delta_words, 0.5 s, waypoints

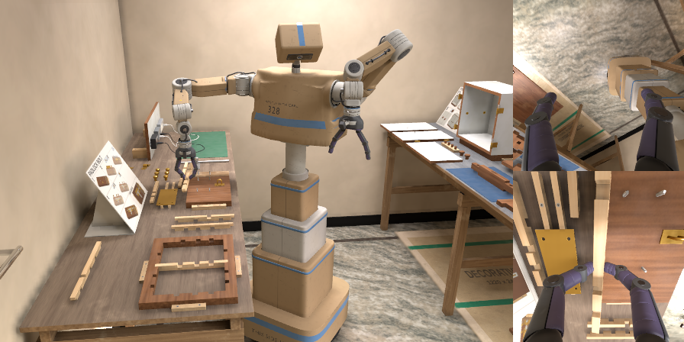R -329 756 1959, 0 100 0, 100 0 4, 9, tips 0 -13 144, 0 13 145. L 343 539 1628, 0 100 0, -84 0 54, 126, tips 0 75 146, 0 -74 147. Base. Camera 849, 0 35 94, 100 1 0

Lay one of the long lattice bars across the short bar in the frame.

R right 1 up 1 away 1 tipaway 0 close 9t500526486i500457469 L right 1 away 1 B587537504
